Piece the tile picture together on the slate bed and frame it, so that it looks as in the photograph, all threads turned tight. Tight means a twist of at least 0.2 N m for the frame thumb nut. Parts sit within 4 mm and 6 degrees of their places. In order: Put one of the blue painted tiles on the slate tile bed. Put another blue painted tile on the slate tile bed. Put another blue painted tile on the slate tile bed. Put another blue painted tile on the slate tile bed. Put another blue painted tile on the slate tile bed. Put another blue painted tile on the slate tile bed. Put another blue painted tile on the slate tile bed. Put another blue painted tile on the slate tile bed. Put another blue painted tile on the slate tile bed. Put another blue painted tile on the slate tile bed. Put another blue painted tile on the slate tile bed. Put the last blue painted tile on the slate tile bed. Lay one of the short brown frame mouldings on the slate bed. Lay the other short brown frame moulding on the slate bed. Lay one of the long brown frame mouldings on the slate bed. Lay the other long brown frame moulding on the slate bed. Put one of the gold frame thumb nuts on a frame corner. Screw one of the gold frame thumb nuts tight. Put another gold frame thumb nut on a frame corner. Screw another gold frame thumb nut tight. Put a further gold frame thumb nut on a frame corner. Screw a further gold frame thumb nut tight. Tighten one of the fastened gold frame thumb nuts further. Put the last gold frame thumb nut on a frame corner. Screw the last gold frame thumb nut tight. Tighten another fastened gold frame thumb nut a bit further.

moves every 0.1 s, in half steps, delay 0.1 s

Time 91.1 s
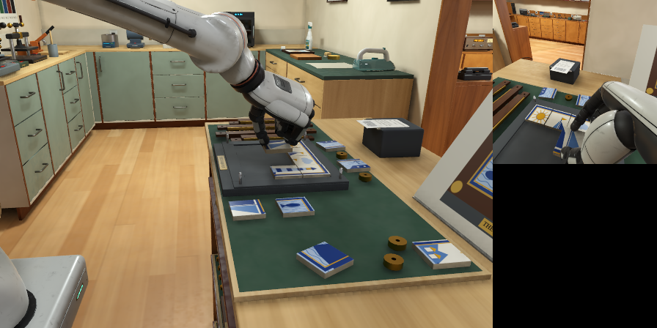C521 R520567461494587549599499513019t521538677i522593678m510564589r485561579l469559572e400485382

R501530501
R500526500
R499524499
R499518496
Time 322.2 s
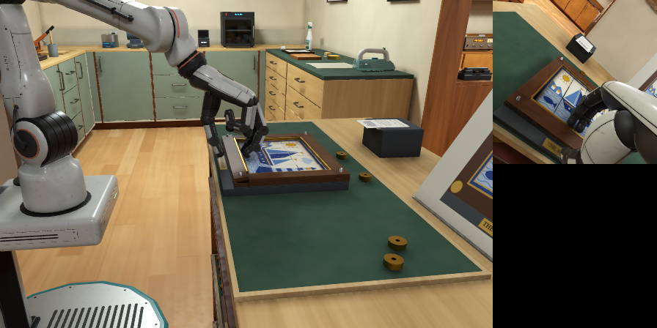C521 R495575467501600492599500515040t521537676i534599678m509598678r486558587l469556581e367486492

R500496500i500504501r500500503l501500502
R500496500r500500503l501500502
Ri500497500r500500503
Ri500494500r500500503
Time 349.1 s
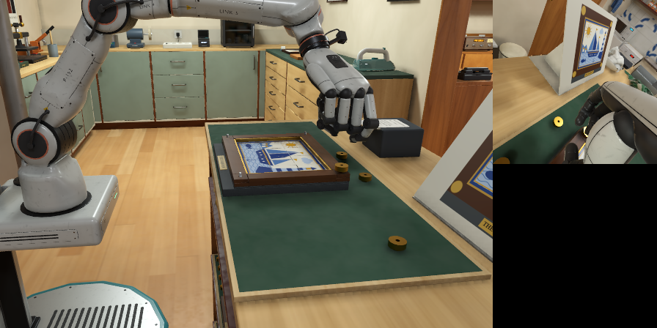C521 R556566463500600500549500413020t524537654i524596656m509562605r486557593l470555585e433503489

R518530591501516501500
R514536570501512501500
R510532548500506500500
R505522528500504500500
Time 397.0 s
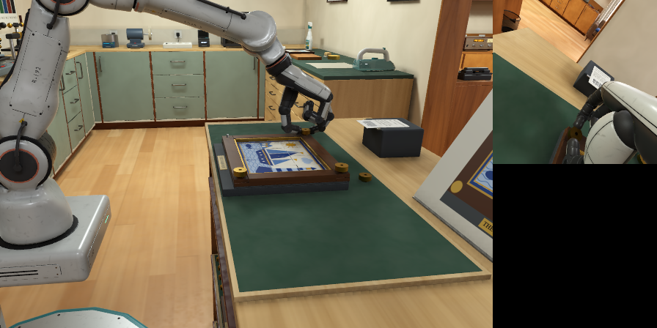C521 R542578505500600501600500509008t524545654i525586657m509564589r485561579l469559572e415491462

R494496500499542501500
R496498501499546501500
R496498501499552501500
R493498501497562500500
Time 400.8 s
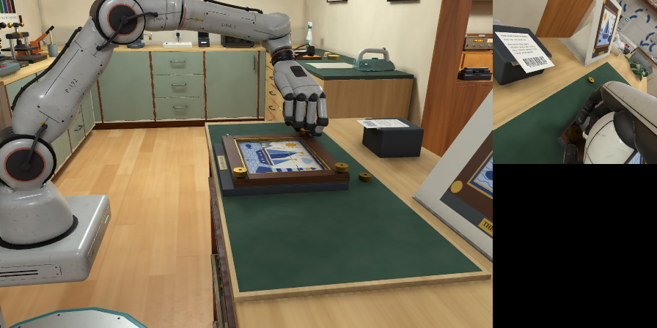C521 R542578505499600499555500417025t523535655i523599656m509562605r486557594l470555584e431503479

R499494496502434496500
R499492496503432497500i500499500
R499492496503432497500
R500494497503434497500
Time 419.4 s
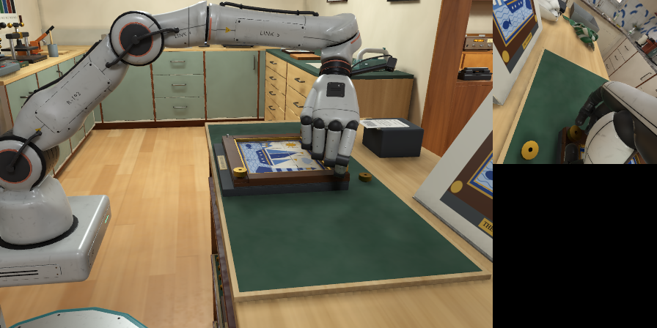C521 R550578440500600500478500402022t523536655i524597656m509562605r486557592l470554583e450514460

R499498499500476500500
R499496499500456500500
R499494499500444500500t500499500
R499494499500438497500
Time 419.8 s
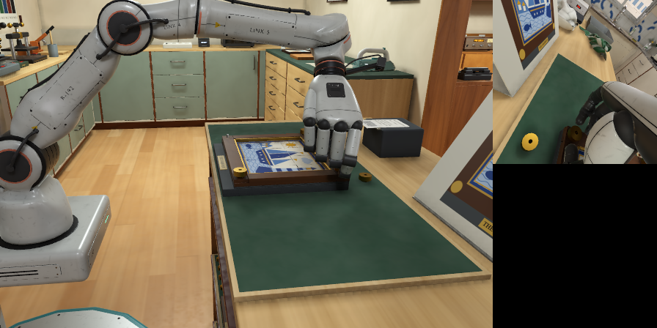C521 R551578440499600500506500400024t523535655i524599656m509562605r486557593l469555584e442506459

R499494499500436497500
R499492499500436497500
R500494497500432497500
R499494496502432496500
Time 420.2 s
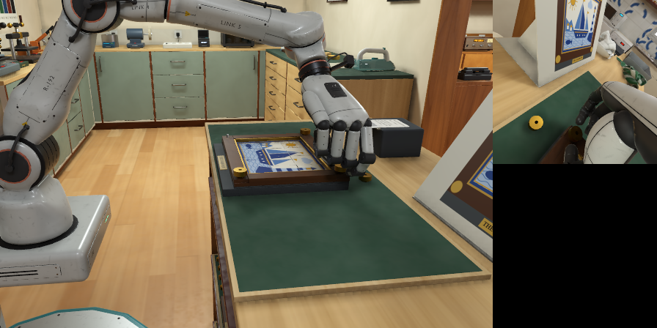C521 R551578440499600500547500412024t523535655i524599656m509562605r486557593l469555584e431498457

R497494497502434496500
R500494497500438497500
R500496497500444497500
R500496497502452496500
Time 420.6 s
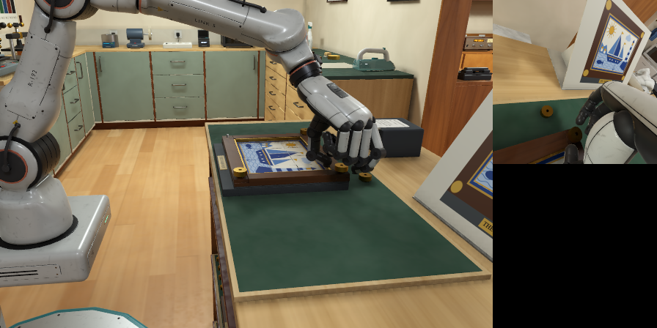C521 R551577440498600499586501449024t523535655i524599656m509562605r486557593l469555584e420492452

R499496496502456496500
R499494496502460496500
R497496497501464499500
R497498497501466499500
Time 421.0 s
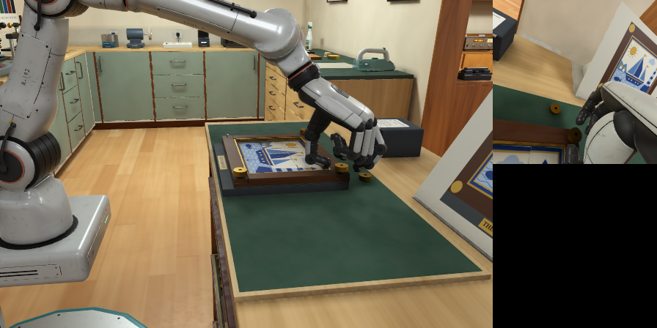C521 R551577439500600499597500474024t523535655i524599656m509562605r486557593l469555584e417491450

R500498497501468499500
R500498497501468499500
R499498499501468499500
R499498499503468500500
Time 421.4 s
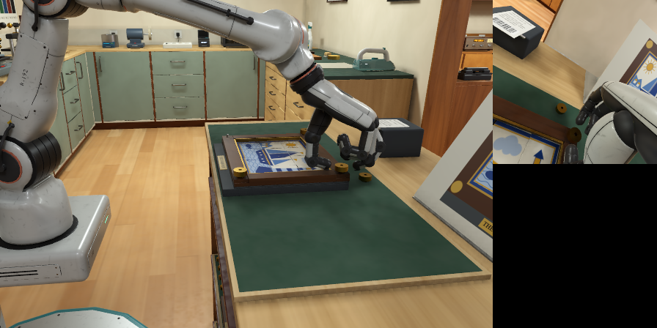C521 R551577439500600499600500502024t523535655i524599656m509562605r486557593l469555584e418492448

R499498499503466500500
R500498497501464499500
R499498499501462499500
R499496499500460500500
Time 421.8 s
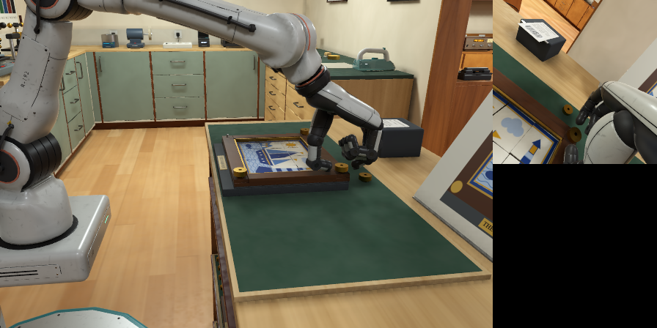C521 R552577439500600499597500525024t523535655i524599656m509562605r486557593l469555584e420493446

R500498500501458501500
R500500500501454501500
R500500500503450500500
R499498499503446500500
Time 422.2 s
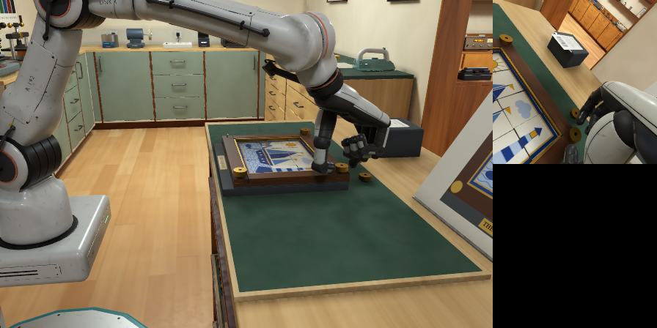C521 R552577440501600499580500560024t523535655i524599656m509562605r486557593l469555584e429498441

R499498499501444501500
R500500500500440503500
R499500501500440503500
R497500500501442501500
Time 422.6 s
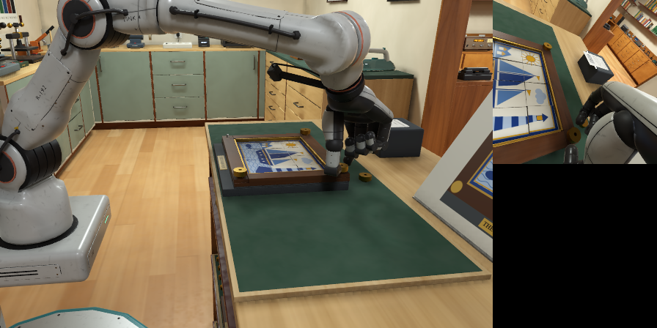C521 R552577440501600499551500586024t523535655i524599656m509562605r486557593l469555584e438504437

R497500500501444501500
R499502501501450504500t500502500i500498500
R499504501500470506500t501503499
R500504500500490503500t501503500
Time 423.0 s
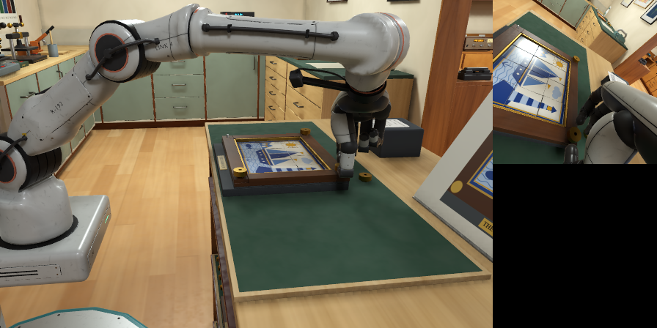C521 R552577440501600500514500599022t523536654i524597656m509562605r486557593l469555584e453519433

R497502500t501504500i501495500
R497502500500500503500
Rt500503500i500495500
Ri500495500
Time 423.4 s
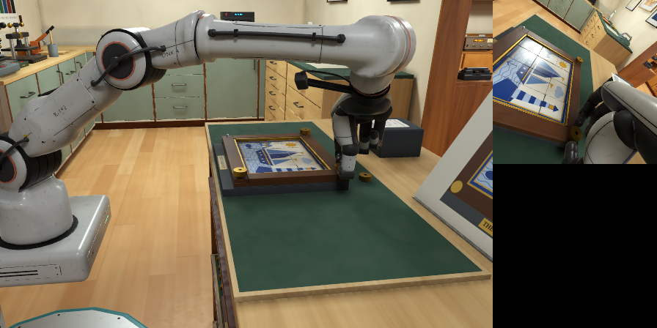C521 R552578440500600500513500599016t524540654i525593656m509562605r486557593l469555584e453521433

Rt500502500i500495500
R497498500t500502500i501495500
Rt500503500i500500499
Rt500503500i500501500
Rt500499500i500499500
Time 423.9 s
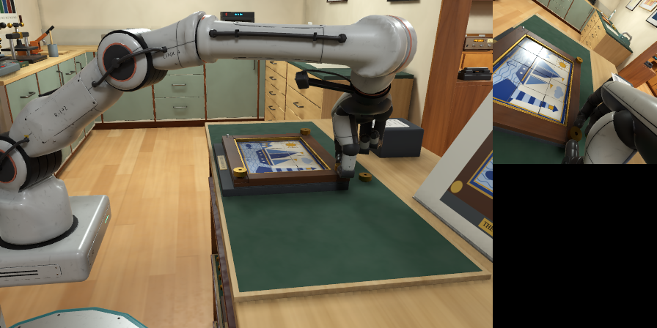C521 R552578440500600500513500599011t524544655i525590657m509562605r486557593l469555584e454521433

Rt500505498i501491497m500500498r500500498l501500499
Rt501511495i502485494m500499495r500500496l501501496
Rt502516493i503483491r500500496
Ri503484492m500500495r500500496l501501496
Rt502516494i503484492m500500495r500500496l501501497
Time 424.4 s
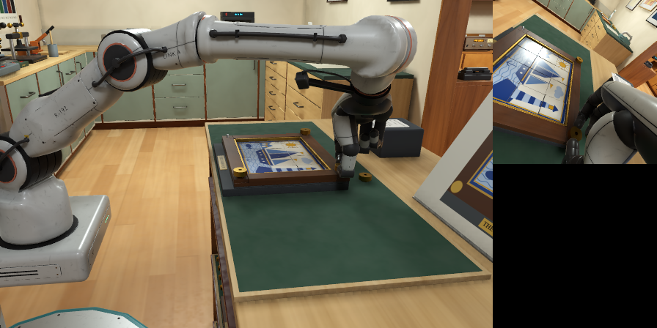C521 R552578440500600500513500599008t525545653i525587656m509561600r486557589l470556581e454521433

Rr500500496l501501497
Rm500500496r500501496l500501497
R497496500500502500500t501515494m500500496r499501496l500501497
R499496499500518500500
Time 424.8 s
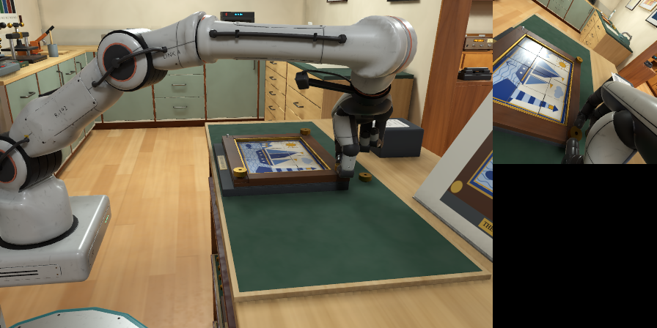C521 R552578440500600500513500599008t525545654i525587656m509562594r486558584l470558576e454521433

R497496497500534497500m500501497r499501496l500501497
R497496497500542497500
R497496497500546497500i503484493m500502498r500502498l500501498
R499496496500550497500
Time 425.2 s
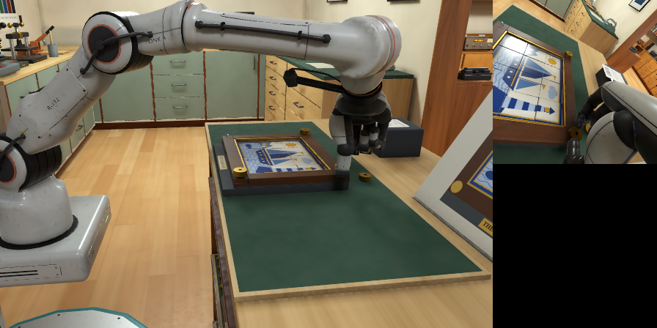C521 R552578440499600500537500593007t522546654i525586656m509563591r486559580l469559573e444510435

R497496497500550497500t505515494m500501498r500502499
R497496497500550497500
R499496496500544497500
R496496498500528497500
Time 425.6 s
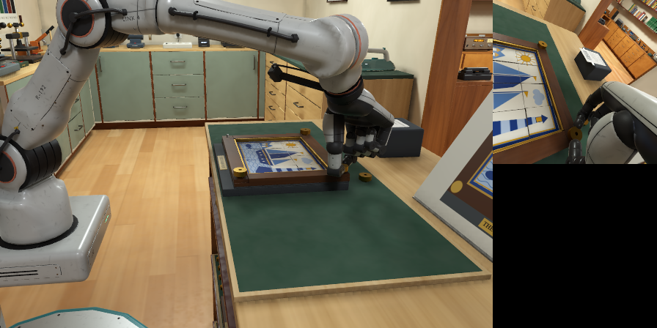C521 R552578440499600500565501576008t520546654i526586656m509564589r486561580l469559572e436503438

hold
hold
Rt506511496i502488495
Rt502504499i500496499
Rt500499500i500501500
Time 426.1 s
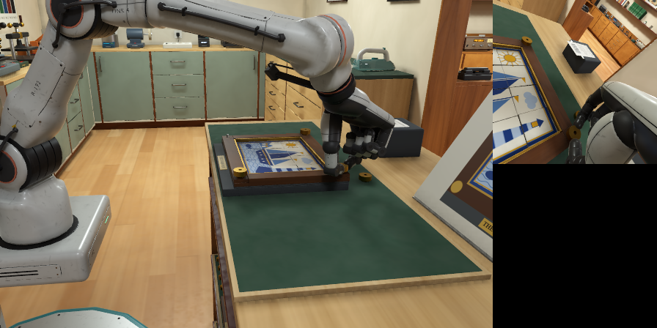C521 R552578439500600500573500568007t520547654i525586656m509564589r486561580l469559572e433500439

Rt500499500
Rt501498499i500501499
Rt501498499i500501499
Rt501494500i499505499m500499503r500499502l500499502
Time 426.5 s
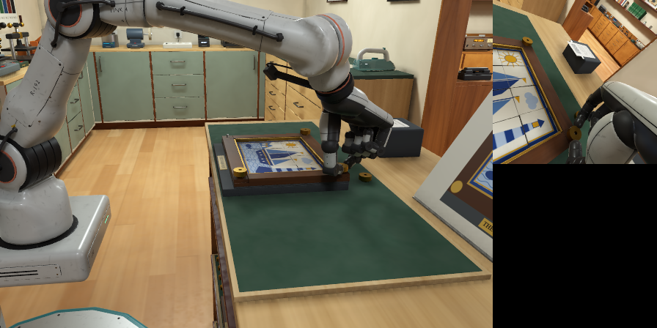C521 R552578439500600500573500568011t519544654i525589656m509564589r486561580l469559572e432500439

Rt502492501i499508500m500499508r500498506l500500504
Rt503494501m500497510r500498505l501497507
Ri500503501m499498510r500498509l501499504
Rt502500500m499500508l501498506
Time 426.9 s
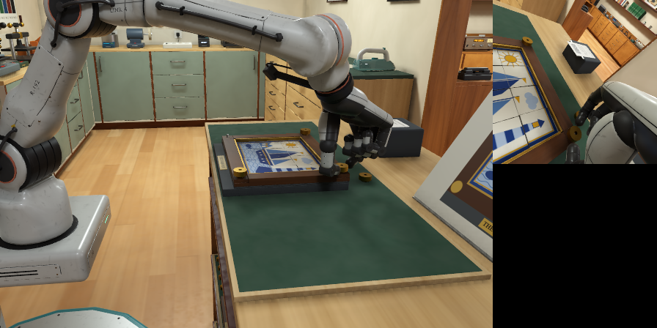C521 R552578439500600500573500568021t522537654i524597656m509561598r486558585l469557578e432500439

Ri500499500r500499507l501499505
Rm500501503r500500503l501498504
Rr500500502l500500502
Rl500500501
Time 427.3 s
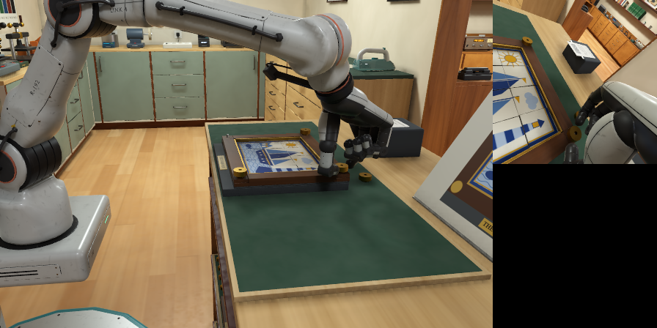C521 R552578439500600500573500568021t523537654i524597656m509562605r486557593l470556584e432500439

R497496500m500500501
R497488500
R497480500
R499466501
R503456503500498500500
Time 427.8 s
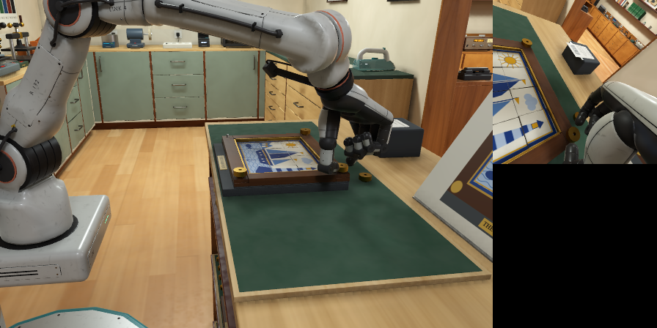C521 R552576439500600500573500568021t523537654i524597656m509562605r486557594l469556584e432499439

R515464510500486500500
R531480520499474501500
R540492525499466501500
R542498529501464501500
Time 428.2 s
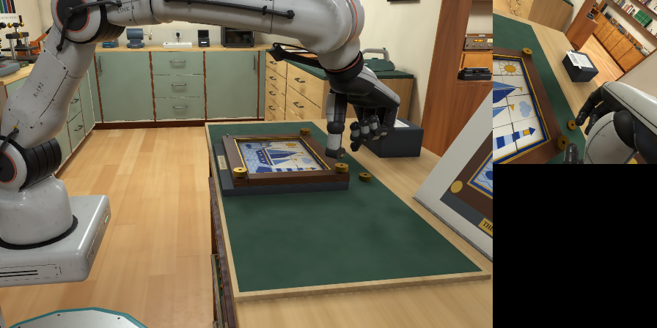C521 R556569441500600499566500575021t523537654i524597656m509562605r486557594l469556584e437503439

R539512526501468501500
R536520523500470500500
R526528519501476499500
R518526513503482500500
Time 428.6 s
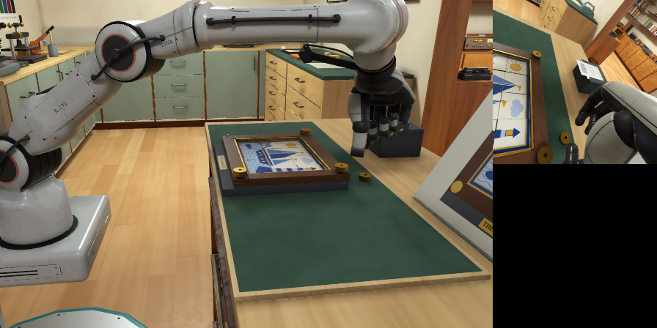C521 R565570447500600499546501589021t523537654i524597656m509562605r486557594l469556584e454520437

R510516507
hold
R497498500500500500500
hold
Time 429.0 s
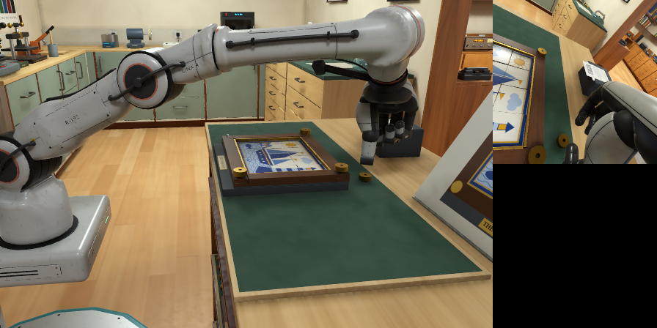C521 R568574449500600500538500592021t523537654i524597656m509562605r486557594l469556584e460529436

hold
R497520500
R499542501
R499552501
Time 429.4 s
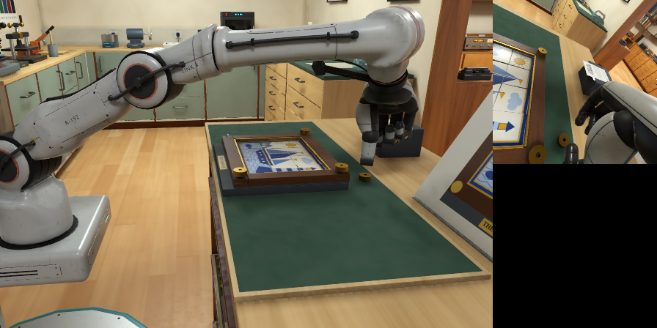C521 R567578449500600500538500592021t523537654i524597656m509562605r486557594l469556584e459528436

R500546500
R499532499
R499520499
R497508500
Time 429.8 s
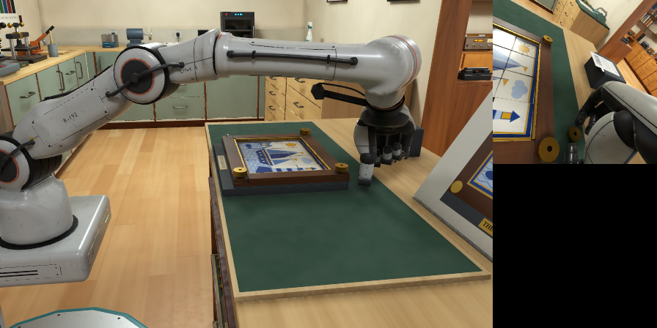C521 R568586449499600500538500592021t523537654i524597656m509562605r486557594l469556584e459527437

hold
hold
Rt501502500i500498500
Rt501508501i501492501
Rt501511501i501489501
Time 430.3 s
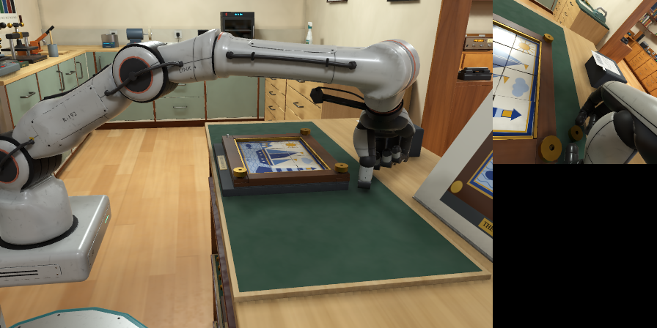C521 R568587449500600500538500592019t524538654i524596656m509562605r486557594l469556584e459527437

Rt500510500i501489500
Rt500495500i500498500
Rt500500497i501494497m500500498r500500498l501500499
Rt501507495i502488494m500500495r500500496l501501496
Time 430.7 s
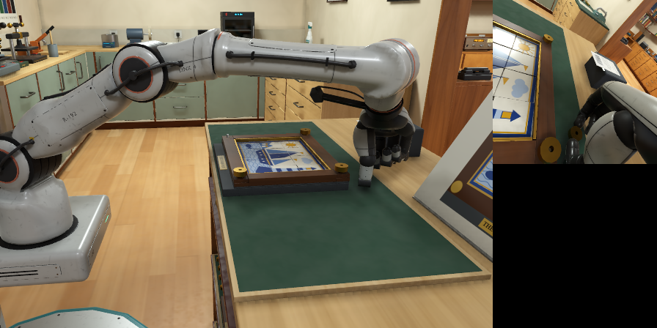C521 R568587449500600500538500592011t524543655i525589657m509562605r486557594l470556584e459527437

Rt502515493i503484492r500500496
Ri502487494m500500495r500500496l501501496
Rt502516494i503485494m500500496r500500496l501501497
Rm500500496r500500496l500501497
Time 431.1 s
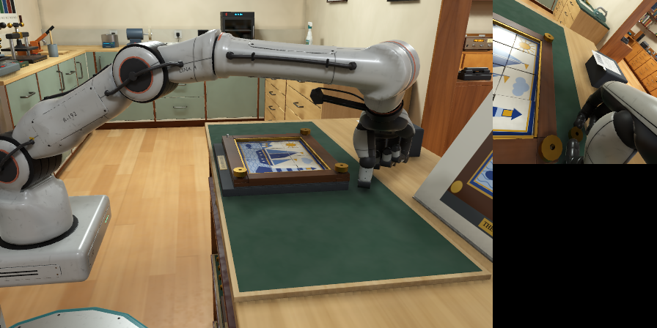C521 R568588449500600500538500592008t524544653i525586655m509562600r486557589l470557580e459527437

Rt502515495m500500496r500501496l500501497
Rm500500496r500501496l500501497
R499498501m500500496r499501496l500501497
R499492501m500501496r499501496l500501497
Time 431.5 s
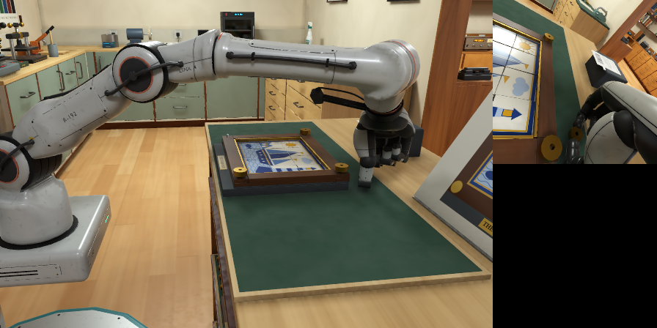C521 R568587449500600500538500592008t524544654i526586655m509562594r486558584l470558576e459527437

R497482500
R497462500m500502498r500502498
R497446500
R497430500
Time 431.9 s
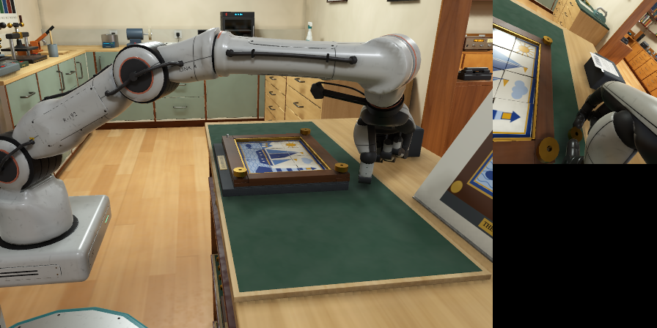C521 R568584449500600500538500592009t524544654i526585656m509563590r486559580l469559573e459527437

R493426504500498500500
R471446519500490500500
R448472538499480501500
R424482556499470501500
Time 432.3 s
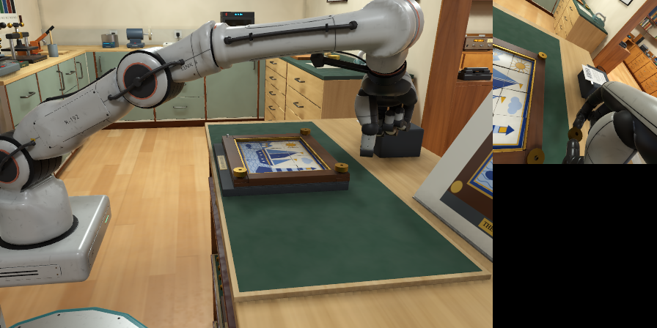C521 R566570450501600500535500594009t524544654i526585656m509564590r486560580l469559573e459527437

R409486564499464501500
R399488571501460501500
R397490574500458503500
R397494574500458503500
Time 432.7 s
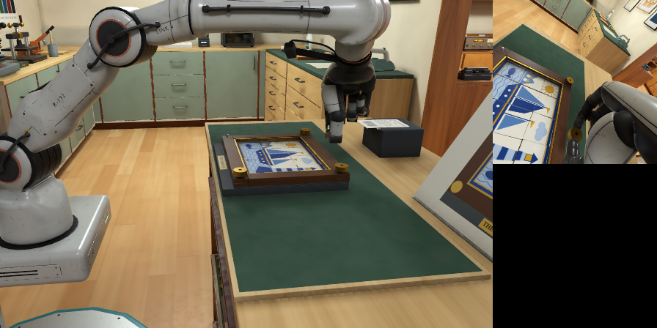C521 R545567465502600500507500600009t524544654i526585656m509564590r486560580l469559573e443507446

R401498573500458503500
R399500571500458506500
R399500571500458506500
R398502573500458506500
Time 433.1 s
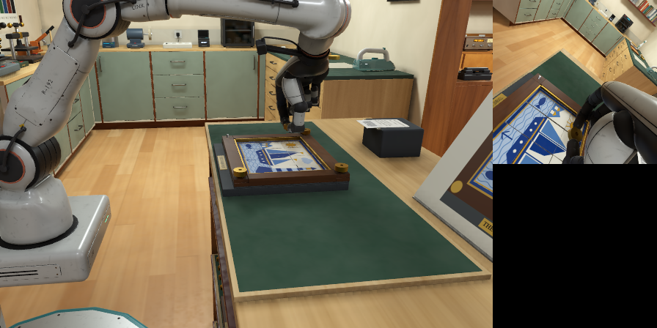C521 R526567479502600499480501598009t524544654i526585656m509564590r486560580l469559573e434500451

R401506570500460506500t504515494m500500499r499501499
R407510567501462504500
R418512559500466503500
R435510545500474503500
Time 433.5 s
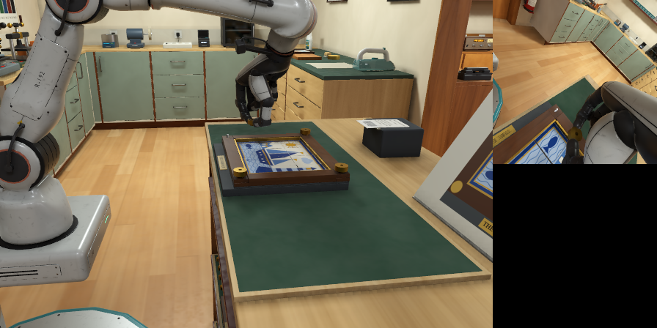C521 R506569494502600500452501588009t525544654i526585656m509564589r485560580l469559573e423494456

R453508531501482504500
R474504516501490504500
hold
hold
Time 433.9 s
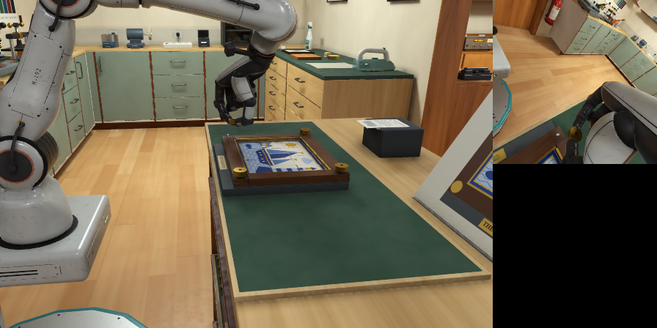C521 R496571502501600499439501579009t525544654i526585656m509564589r485560580l469559573e419492459

hold
R485514487501500501500
R471526478
R476524481
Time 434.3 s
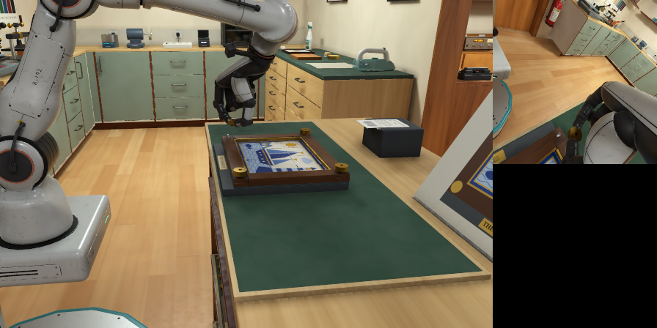C521 R494572501500600500439500579009t525544654i526585656m509564589r485560580l469559573e419492458

R490516493
R499510499
R499508499
R499506499
